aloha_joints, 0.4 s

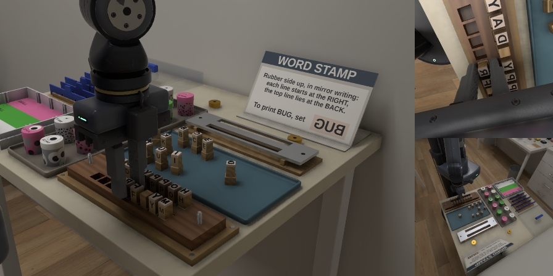R joints 44 28 122 1 31 69, 268 -196 41, 0 1 -100, 92 -39 -1, 19. Torso joints 500. Base. Camera -165 -457 333, 86 30 -41, 34 -94 1
[0.761, 0.491, 2.125, 0.012, 0.534, 1.199, 0.17, 0.500, 0.000, 0.000, 0.000]

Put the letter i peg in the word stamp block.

[0.731, 0.420, 2.071, 0.005, 0.656, 1.186, 0.17, 0.500, 0.000, 0.000, 0.000]
